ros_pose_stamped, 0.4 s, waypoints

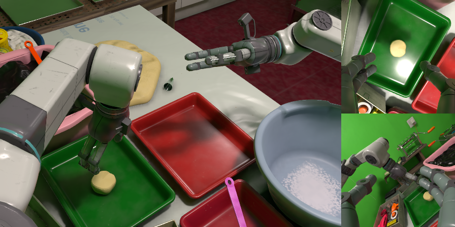R 646 -79 1108, 24 97 5, 80 -17 -58, 74, tips 0 -46 146, 12 45 147, -12 45 147. L 673 148 952, 21 9 -97, 41 -91 0, 75, tips 0 47 146, 12 -46 147, -12 -45 147. Camera 220 329 1521, 57 -44 -69, -59 -80 3
right_pose: {position: {x: 0.6461, y: -0.0793, z: 1.1079}, orientation: {x: -0.647, y: -0.238, z: -0.409, w: 0.598}}
right_gripper: {position: 0.0741}
right_thumb: {thumb_x: 0.0000, thumb_y: -0.0463, thumb_z: 0.1458}
right_index: {index_x: 0.0115, index_y: 0.0450, index_z: 0.1466}
right_middle: {middle_x: -0.0115, middle_y: 0.0448, middle_z: 0.1467}
left_pose: {position: {x: 0.6730, y: 0.1477, z: 0.9519}, orientation: {x: -0.971, y: -0.211, z: -0.111, w: 0.024}}
left_gripper: {position: 0.0752}
left_thumb: {thumb_x: 0.0000, thumb_y: 0.0468, thumb_z: 0.1460}
left_index: {index_x: 0.0115, index_y: -0.0456, index_z: 0.1468}
left_middle: {middle_x: -0.0115, middle_y: -0.0453, middle_z: 0.1470}

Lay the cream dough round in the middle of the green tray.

finished: true
